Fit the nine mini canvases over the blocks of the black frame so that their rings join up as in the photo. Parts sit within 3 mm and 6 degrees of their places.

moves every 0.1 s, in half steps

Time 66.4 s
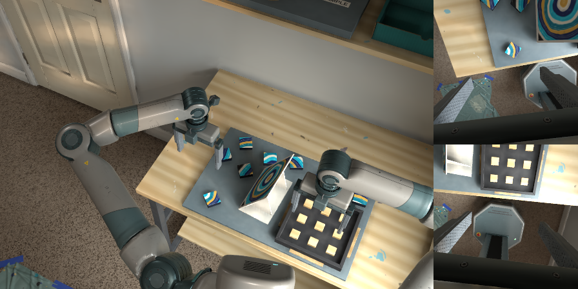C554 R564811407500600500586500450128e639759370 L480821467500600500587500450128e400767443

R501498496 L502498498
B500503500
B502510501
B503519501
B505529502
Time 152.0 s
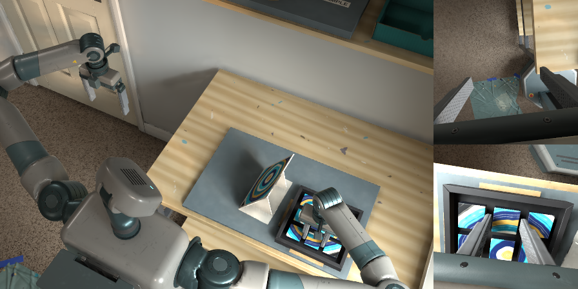C554 R575881423500600500411500546055e600800343 L401821523500600500589500454128e322767495

R511426522
R518416535
R520414542500500500540e506472541
R524416547500500500540
R524420547500500500540
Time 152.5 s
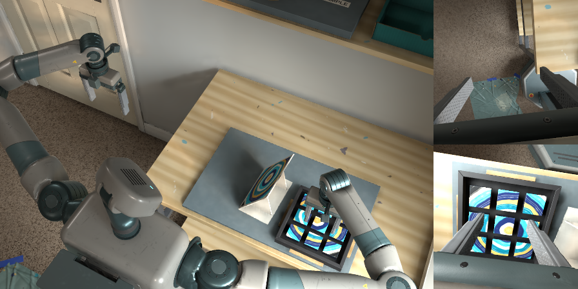C554 R579864431500600500411500546094e601795348 L401821523500600500589500454128e322767495

R522430543500500500534
R518442535
R512464523
R505482509
hold
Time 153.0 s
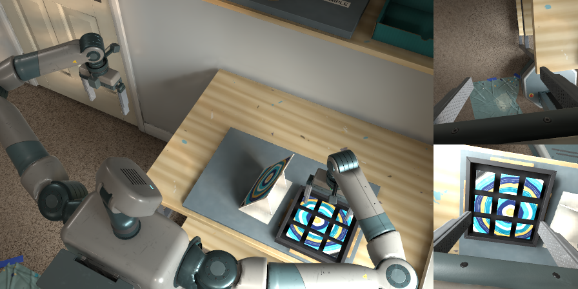C554 R583853438500600500411500546128e601792355 L401821523500600500589500454128e322767495

hold
hold
hold
hold
hold
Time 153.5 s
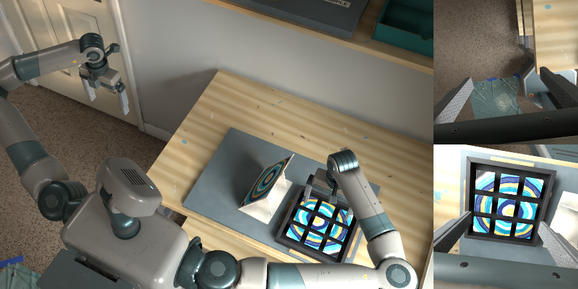C554 R583853438500600500411500546128e601792355 L401821523500600500589500454128e322767495

hold
hold
hold
hold
hold
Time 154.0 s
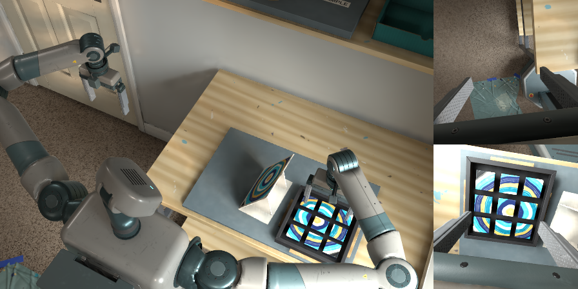C554 R583853438500600500411500546128e601792355 L401821523500600500589500454128e322767495

done
